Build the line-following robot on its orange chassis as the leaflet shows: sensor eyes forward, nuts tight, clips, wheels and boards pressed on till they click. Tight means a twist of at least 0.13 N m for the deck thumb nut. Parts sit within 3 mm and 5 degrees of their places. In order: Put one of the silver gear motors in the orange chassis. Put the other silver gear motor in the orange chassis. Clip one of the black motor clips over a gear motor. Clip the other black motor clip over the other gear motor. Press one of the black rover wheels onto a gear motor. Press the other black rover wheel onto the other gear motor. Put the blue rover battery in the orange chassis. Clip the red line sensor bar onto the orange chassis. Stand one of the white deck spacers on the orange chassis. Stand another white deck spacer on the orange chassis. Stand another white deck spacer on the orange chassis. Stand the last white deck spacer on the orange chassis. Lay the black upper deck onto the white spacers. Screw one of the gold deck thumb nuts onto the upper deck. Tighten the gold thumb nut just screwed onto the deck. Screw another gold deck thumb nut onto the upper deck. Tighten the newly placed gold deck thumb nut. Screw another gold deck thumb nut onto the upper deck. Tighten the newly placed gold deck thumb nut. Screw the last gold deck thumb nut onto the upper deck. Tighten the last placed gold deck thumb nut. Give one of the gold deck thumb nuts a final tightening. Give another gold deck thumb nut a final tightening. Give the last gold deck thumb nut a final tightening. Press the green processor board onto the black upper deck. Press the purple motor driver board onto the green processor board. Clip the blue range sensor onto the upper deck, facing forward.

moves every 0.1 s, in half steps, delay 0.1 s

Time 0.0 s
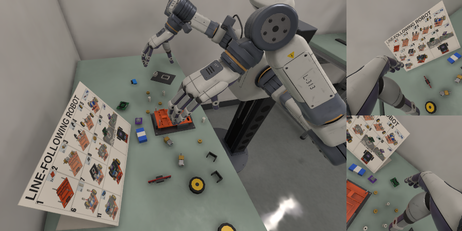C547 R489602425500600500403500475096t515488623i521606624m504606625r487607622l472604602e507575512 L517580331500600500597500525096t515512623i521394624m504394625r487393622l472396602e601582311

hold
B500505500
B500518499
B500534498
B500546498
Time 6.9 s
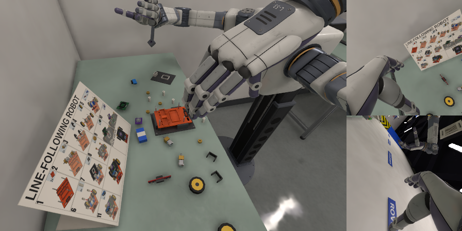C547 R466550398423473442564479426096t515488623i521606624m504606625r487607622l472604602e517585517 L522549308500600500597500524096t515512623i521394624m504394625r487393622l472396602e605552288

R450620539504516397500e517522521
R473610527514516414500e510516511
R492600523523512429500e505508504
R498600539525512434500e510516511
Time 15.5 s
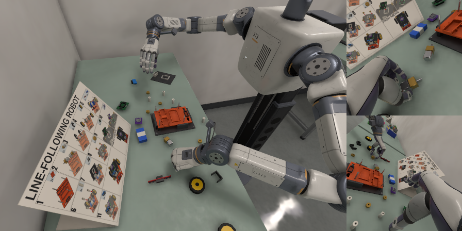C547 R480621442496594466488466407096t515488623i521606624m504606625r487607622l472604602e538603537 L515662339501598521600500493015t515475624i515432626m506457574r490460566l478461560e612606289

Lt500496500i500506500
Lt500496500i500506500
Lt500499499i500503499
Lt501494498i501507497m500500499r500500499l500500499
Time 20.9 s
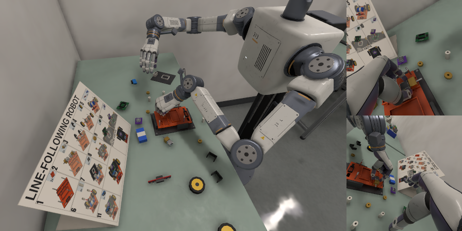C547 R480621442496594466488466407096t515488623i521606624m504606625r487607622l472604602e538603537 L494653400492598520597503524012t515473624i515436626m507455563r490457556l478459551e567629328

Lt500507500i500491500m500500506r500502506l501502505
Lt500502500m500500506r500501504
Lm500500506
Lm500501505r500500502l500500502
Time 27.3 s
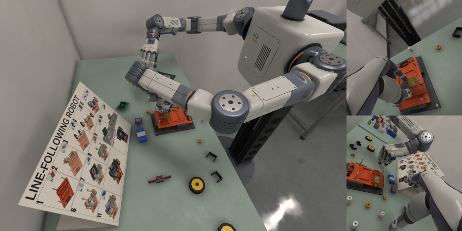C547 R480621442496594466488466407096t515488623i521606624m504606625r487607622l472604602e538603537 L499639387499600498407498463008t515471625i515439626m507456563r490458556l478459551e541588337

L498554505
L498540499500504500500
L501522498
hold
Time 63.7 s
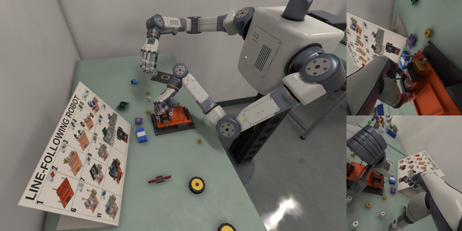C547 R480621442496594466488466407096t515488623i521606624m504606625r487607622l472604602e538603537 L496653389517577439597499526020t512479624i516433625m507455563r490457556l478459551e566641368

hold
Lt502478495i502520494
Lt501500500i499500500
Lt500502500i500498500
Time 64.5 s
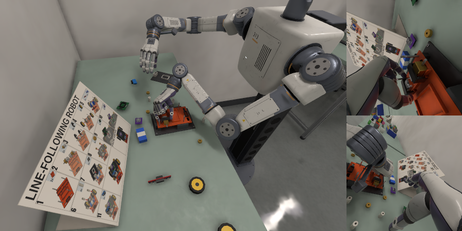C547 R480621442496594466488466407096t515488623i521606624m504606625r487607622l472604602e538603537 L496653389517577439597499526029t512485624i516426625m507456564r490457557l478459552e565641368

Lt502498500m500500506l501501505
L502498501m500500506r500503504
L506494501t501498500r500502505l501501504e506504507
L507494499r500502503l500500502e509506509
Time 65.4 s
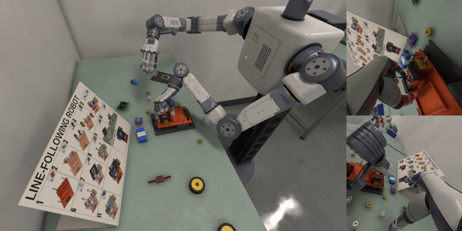C547 R480621442496594466487466407096t515488623i521606624m504606625r487607622l472604602e538603537 L497652389517577439597499526028t515484624i515423625m507456574r490460565l479461559e567642369

Lt500496500i500505500
Lt500496500i500505500
Li500502500
Lt500500501i501500500
Lt501486497i502515496m500500499r500499499l500500499
Lt503471491i505530490m500500497r500500497l500500497
L500500500t504460484i506540482l501500497
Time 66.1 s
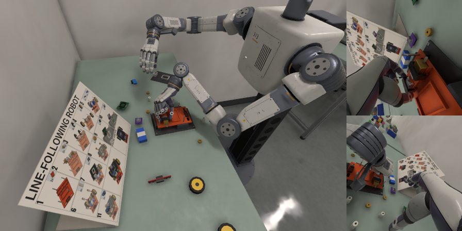C547 R480621442496594466488466407096t515488623i521606624m504606625r487607622l472604602e538603537 L497652389517577439597499526020t515478625i515429625m507456574r490460566l479461559e567642369

Lm500500497r500500497
Lt504461484i505540482m500500497r500500497l501499498
Lm500500497l501499498
Lm500500497r500500497l500500498
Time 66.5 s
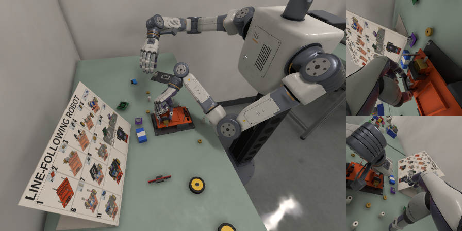C547 R480621442496594466488466407096t515488623i521606624m504606625r487607622l472604602e538603537 L497652388517577439597499526018t515476624i516430625m507456570r491460562l479460556e567642369

Lm500500497r500500497l500500498
hold
Lm500500497r499499498l500499498
L499506502
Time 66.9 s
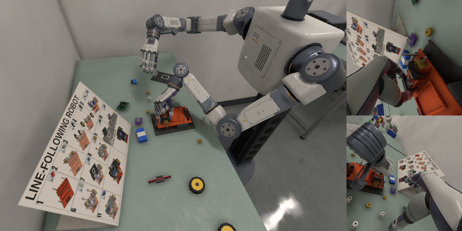C547 R480621442496594466488466407096t515488623i521606624m504606625r487607622l472604602e538603537 L497653389517577439597499526018t515476624i514430625m507456566r491460559l479460553e567642369

L497512501497500501500e497498492
L498518499t506461483m500499498r500499498l500499499e495496487
L498524499e496498485
L498530499e499500487
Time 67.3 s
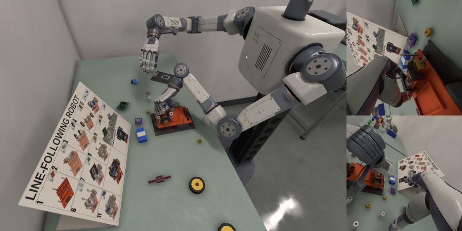C547 R481620442495594466488466407096t515488623i521606624m504606625r487607622l472604602e538602537 L497653389516577438597501526018t513476624i514430625m507456563r490459557l478459552e566641367

L499536497t507461484r500498499e501502487
hold
hold
L498520495
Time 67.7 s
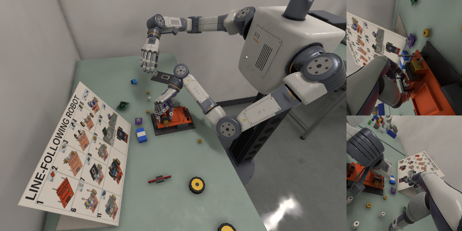C547 R481620442495594466488466407096t515488623i521606624m504606625r487607622l472604602e538603537 L497654389516577438596502527018t508475623i514430625m507455562r490457556l478458551e565640366

L498512495
L498506495e509508504
L498500495e510510511
L500500496501500498500e509508509
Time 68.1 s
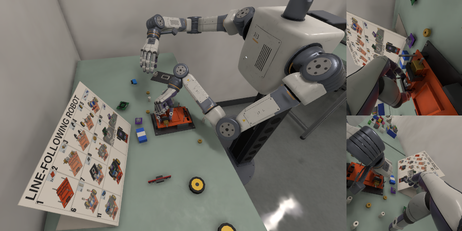C547 R480621442495594466488466407096t515488623i521606624m504606625r487607622l472604602e538603537 L497654389517577438596500526018t510476623i514430625m507455562r490457556l478458551e565640366

hold
hold
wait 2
L498498499t506461484
L498494499e503502508
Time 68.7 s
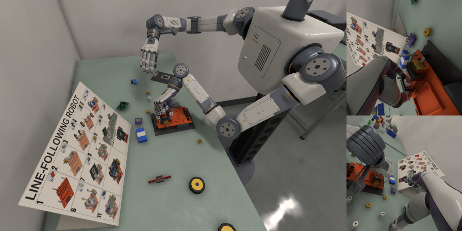C547 R480621442495594466488466407096t515488623i521606624m504606625r487607622l472604602e538603537 L497654389517577438596500526018t511476624i514430625m507455562r490457556l478458551e566641368

hold
L499496502
hold
hold
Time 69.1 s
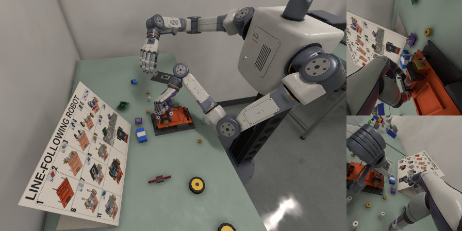C547 R480621442496594466488466407096t515488623i521606624m504606625r487607622l472604602e538603537 L497653389517577439596499527018t511476623i515430625m507455562r490457556l478458551e566642369

hold
L498500499t503479495i504522494
L498504499t500499500i500501500
Lt500502500i500498500e496498494
Lt500503500i499495500
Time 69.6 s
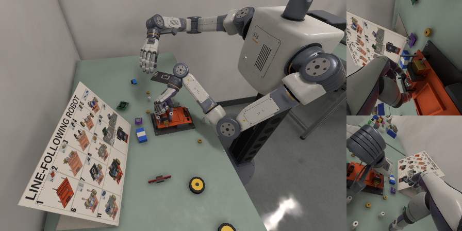C547 R480621442496594466488466407096t515488623i521606624m504606625r487607622l472604602e538603537 L497653389517577438596500527021t511478624i515429625m507455562r490457556l478458551e566642369

L500500500t501508500i499492500m500501503r500501502l500501501
L500496500t503507500i500493500m500501507r500503503l500500503
L501474503t503504500i500498500m500501509r500501505l500501503e506504525
L499448502t503500500i501501500r500501503l501502506e512506547
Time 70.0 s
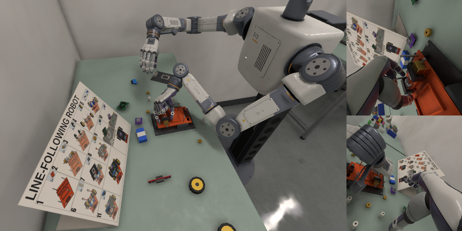C547 R480621442496594466488466407096t515488623i521606624m504606625r487607622l472604602e538603537 L497652389517577438596500526031t513485624i514421625m507457567r490459558l478459553e566641368

L502446501t502498500m500500505r500499505e510504546
L503468499r500501505l500500503e504500526
Ll500500502
Lr500500502
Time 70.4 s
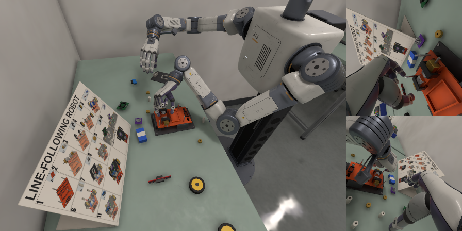C547 R480621442496594466488466407096t515488623i521606624m504606625r487607622l472604602e538603537 L497644389517577439596500526029t515484624i515423625m507457574r490459564l478460558e567642376

Lr500500501
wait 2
Lt500501500i500498500m499500501
Lt500507501i501491501m499499512
Lt500517501i504482501m498485535
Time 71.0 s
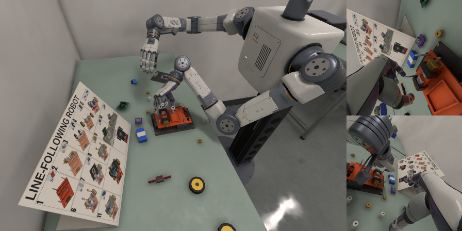C547 R480621442496594466488466407096t515488623i521606624m504606625r487607622l472604602e538603537 L497644389517577438596500526029t515484624i515423625m506457574r490460566l479461559e567642376

Lt500524500i507477499m499463547
Lt500521498m501443537
Li505489498m502453517
Lm502471502
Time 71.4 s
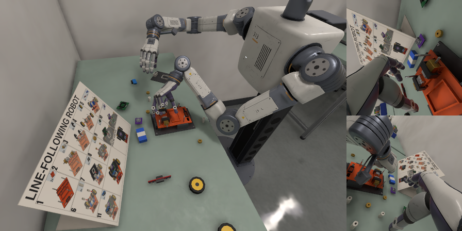C547 R480621442496594466488466407096t515488623i521606624m504606625r487607622l472604602e538603537 L497644389517577438596500526081t515507624i521399625m505422623r490460566l479461559e567642376

hold
Lm500496499
L505496489t500491501i500512501m500511499
L515486467m500512500e515514491
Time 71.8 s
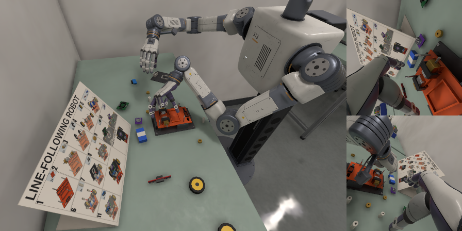C547 R480621442496594466488466407096t515488623i521606624m504606625r487607622l472604602e538603537 L497644389517577438596500526096t515512623i524394624m507394625r490460566l479461559e567642376

L530486437t500492501i500506500m500505500e531526474
L546498407502500501500i500499500m500501500e545534443
L554506384502500501500t500490501i500504501m500505500r500500499l500500499e557534416
L558510375502500501500t500498500i500502500m500503500r500500501l500500501
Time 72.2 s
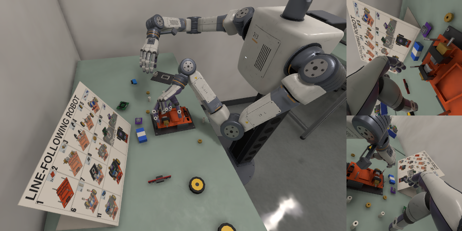C547 R480621442496594466487466407096t515488623i521606624m504606625r487607622l472604602e538603537 L503642377517577439596500526084t515502624i524404625m507403625r490460566l479461559e573647369

L559510373503500499500t500489500i500506500m500505500r500500499l500500499
L561512374503500499500t500503499i500499499m500499500r500500501l501500501
L560510376504500502500
L560510376504500502500t500506500e589512432
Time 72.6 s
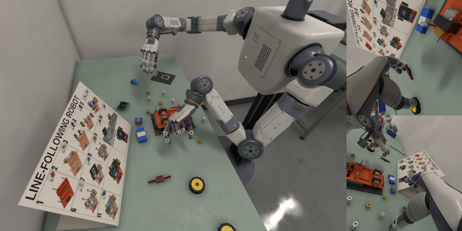C547 R480621442496594466487466407096t515488623i521606624m504606625r487607622l472604602e538603537 L515645351516579441597500526071t515494625i524409626m507408625r490460565l479461559e588652351

L561510374i500499500
L561510374502500501500
L559510373504500502500
L558510375
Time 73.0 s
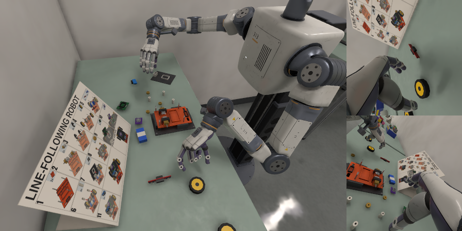C547 R480621442496594466487466407096t515488623i521606624m504606625r487607622l472604602e538603537 L528647325515581443597500526079t515500625i524406625m507406625r490460566l479461560e607653337

L560510376502500501500
L561510374502500501500
L556512378504500502500
L552514388
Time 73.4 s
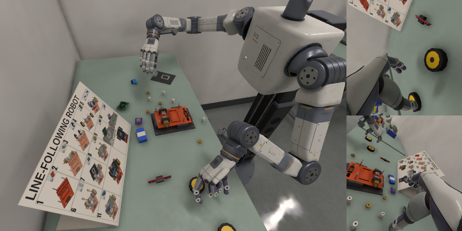C547 R480621442496594466487466407096t515488623i521606624m504606625r487607622l472604602e538603537 L540649299515582445597500525079t515500625i524406625m507406625r490460566l479461560e627649326

L542522411
L528532442500500500500
L514530473
L506518492
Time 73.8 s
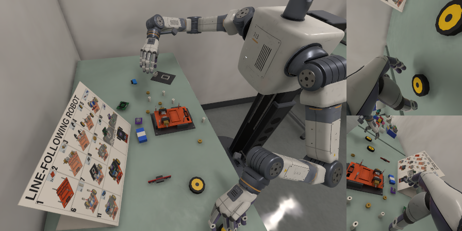C547 R480621442496594466488466407096t515488623i521606624m504606625r487607622l472604602e538603537 L549654280514583446597500525079t515500625i524406625m507406625r490460566l479461560e640644323

hold
hold
hold
L498514499t500496500i500506500m500505500
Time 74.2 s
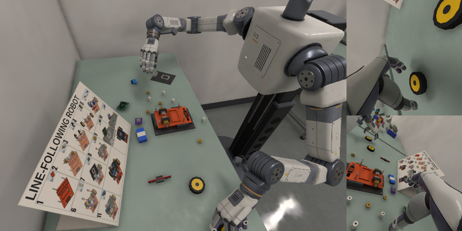C547 R480621442496594466487466407096t515488623i521606624m504606625r487607622l472604602e538603537 L550656279514583446597500525079t515500625i524406625m507406625r490460566l479461560e641644324

L496530498
L498536499i500506500m500505500
L498530499t500497500i500506500m500505500
L500520500t500496500i500506500m500505500
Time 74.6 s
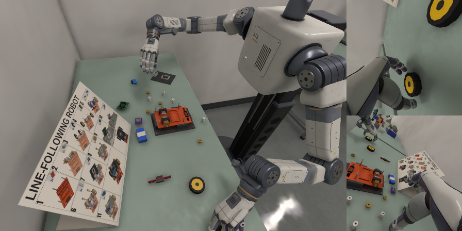C547 R480621442496594466488466407096t515488623i521606624m504606625r487607622l472604602e538603537 L549661279514583446597500525069t515497625i524413625m507412625r490460566l479461560e642645325

Li500506500m500505500
Lt500496500i500505500m500505500
Lt500496500i500505500m500505500
Lt500496500i500505500m500505500
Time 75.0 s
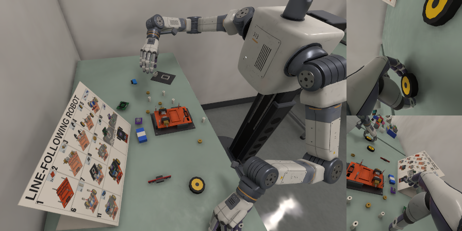C547 R480621442496594466488466407096t515488623i521606624m504606625r487607622l472604602e538603537 L549663279514583446597500525058t515492625i524420625m507418625r490460566l479461560e642646326

Lt500501500i500500501m500505500
Lt500501500m499500500
Lt500491499i500504499m500503499r500500499l500500499
Lt501481498i499509498m500506498r500500497l500500497
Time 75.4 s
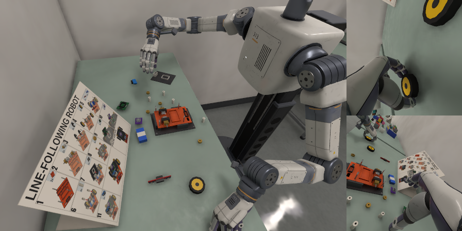C547 R480621442496594466488466407096t515488623i521606624m504606625r487607622l472604602e538603537 L549663279514583446597500525057t515493625i524420626m506421625r490460566l479461560e642646326

Lt501477497i499511498m500511497
Lr500500497l501500497
L499486502t501478497i499513498m500513497r500500497l501500497
L499464502
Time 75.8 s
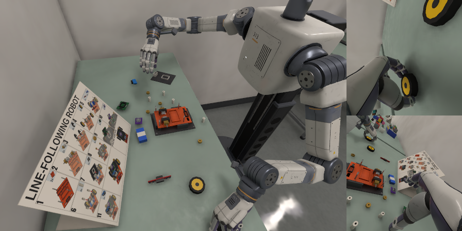C547 R480621442496594466488466407096t515488623i521606624m504606625r487607622l472604602e538603537 L549663279514583446597500525052t515489624i524422625m506422625r490460563l479461556e642646326

L488446521508500501500r500500497l500500498
L470444552521498503500t502477497m500511498r499500497l500500498
L454456583532496506500
L442472601542496508500r500499497l500499498
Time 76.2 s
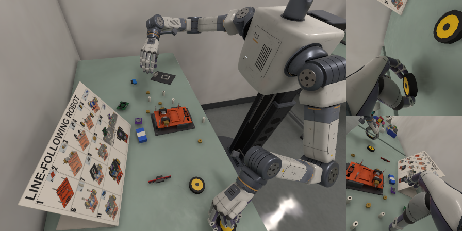C547 R480621442495594466488466407096t515488623i521606624m504606625r487607622l472604602e538603537 L545653286513588454597499526051t514489624i525423625m506424625r490460559l479461553e637645323

L439486608551494508500
L439492608558492508500
L439494608564492509500
L439496607566492510500t503477497r499499499l500499499
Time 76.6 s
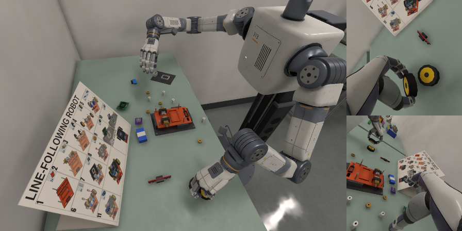C547 R480621442496594466488466407096t515488623i521606624m504606625r487607622l472604602e538603537 L532650309508599489595495530051t514489624i525423625m506424625r491459557l479460552e618650328

L439494608568492510500
L439496608568492509500e442512557
L439498608567492508500t503477497r500498499l500499500e466504531
L439500607565492507500e488502512
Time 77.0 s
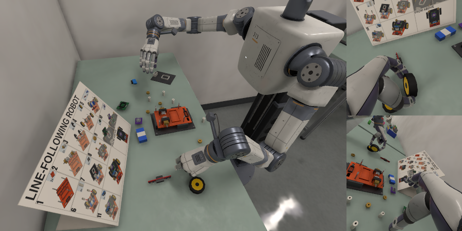C547 R480621442496594466488466407096t515488623i521606624m504606625r487607622l472604602e538603537 L519649334501593538594487530051t515489624i525423625m506424625r490458556l478459551e602654341

L441500607561494505500e497502507
L441502607557494506500e495502511
L444512600549494504500e502504516
L456532579538494504500e510506511
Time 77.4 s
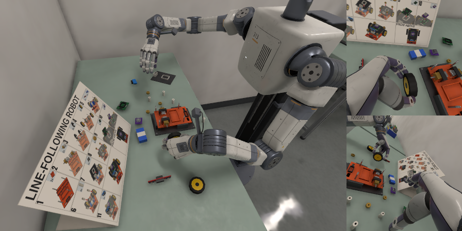C547 R480621442496594466488466407096t515488623i521606624m504606625r487607622l472604602e538603537 L506648358496569572594477527051t515489624i525422625m506424625r490457556l478458551e600654343

L470540561527496503500e520504500
L484536541514498502500e519504497
L493524525506498501500e510502502
L497512512
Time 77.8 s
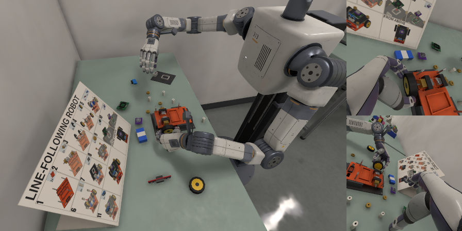C547 R480621442496594466488466407096t515488623i521606624m504606625r487607622l472604602e538603537 L501654370494556583594474524051t515489624i525422625m506424625r490457556l478458551e602655344

hold
hold
hold
L502496501482502496500
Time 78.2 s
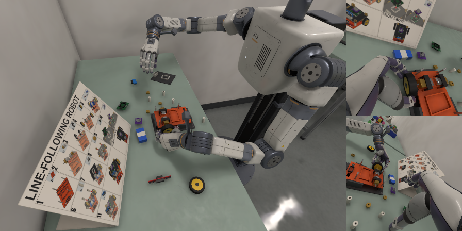C547 R480621442496594466488466407096t515488623i521606624m504606625r487607622l472604602e538603537 L500655371493556583593474525051t515489624i525422625m506424625r490457556l478458551e602655345

L502492501467502492500
L499492502472502494500
L498498504
L499500506498500499500
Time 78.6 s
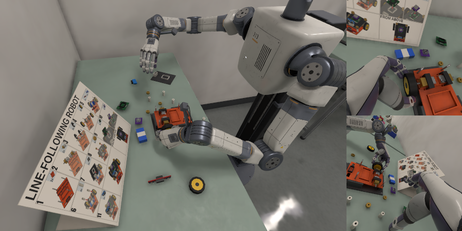C547 R480621442496594466487466407096t515488623i521606624m504606625r487607622l472604602e538603537 L501655371497569573593475528051t515489624i525422625m506424625r490457556l478458551e599654342

hold
L500500504
L498500505
L497500507
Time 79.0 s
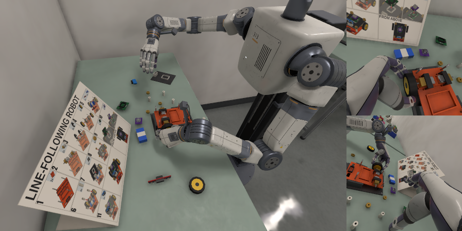C547 R480621442496594466488466407096t515488623i521606624m504606625r487607622l472604602e538603537 L501655372497569572593475528051t515489624i525422625m506424625r490457556l478458551e599654342

L498500505
hold
hold
hold
L499498508t505466493i497519497m500514496r500500501
